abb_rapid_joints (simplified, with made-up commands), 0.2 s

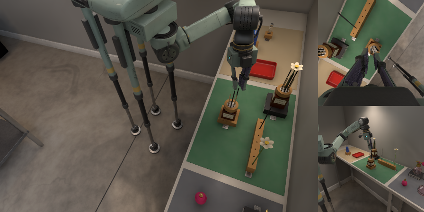R joints -62 104 54 116 65 102 156, 620 -20 215, 18 -14 -97, -63 -78 0, 14. Torso joints 618. Base. Camera 830 -571 868, -47 36 -81, 73 68 -12
MoveAbsJ [-62.4,103.9,54.1,115.7,65.2,102.3,156.4], v10, fine, tool0;
g_MoveTo 14.0;
Set_torso [618.1];
Set_base [0.0,0.0,0.0];

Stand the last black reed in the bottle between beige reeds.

MoveAbsJ [-61.6,108.0,51.9,111.3,62.8,104.3,153.0], v200, fine, tool0;
Set_base [-0.1,-0.1,0.0];
